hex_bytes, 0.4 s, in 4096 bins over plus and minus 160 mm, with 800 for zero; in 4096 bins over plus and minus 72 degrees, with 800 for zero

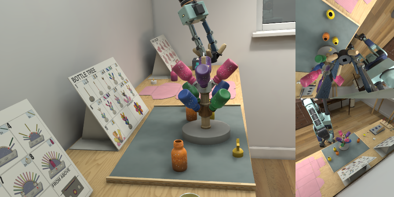R 222 164 1181, 30 90 -30, 86 -12 50, 47. Base. Camera 458, -2 28 96, 100 8 0

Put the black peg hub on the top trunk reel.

3F659B60393180FA0BB76800800800
